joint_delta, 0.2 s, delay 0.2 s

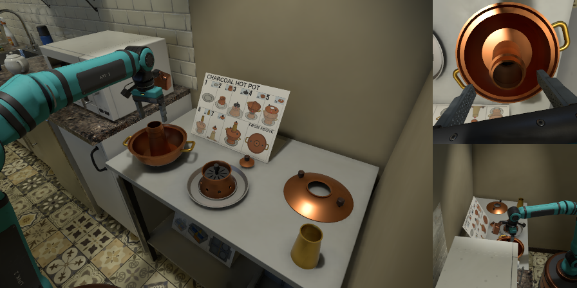R joints -28 5 89 -1 85 3, 641 305 203, 1 -1 -100, -43 90 -1, 96. Base. Camera 295 -512 666, 51 63 -58, 76 -65 -5

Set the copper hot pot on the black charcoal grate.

R499503500507501495500 B500500500
